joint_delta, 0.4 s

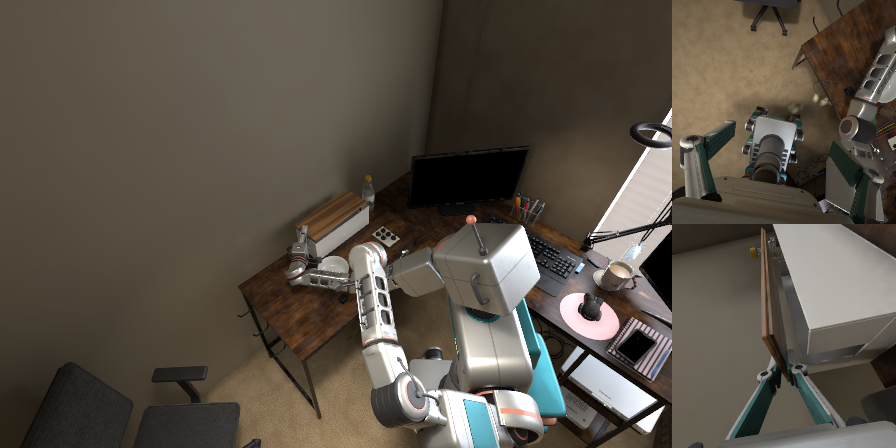R joints 61 1 11 40 -66 -100 28, 721 -600 158, -1 -100 -1, -1 1 -100, 9. L joints 141 9 -89 88 -90 121 -139, 419 -11 425, 0 0 -100, 0 -100 0, 144. Torso joints 214. Camera 412 604 1462, 9 -69 -72, -100 -7 -6

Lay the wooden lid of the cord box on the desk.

R304442384834501574305491 L500500500501500500501500
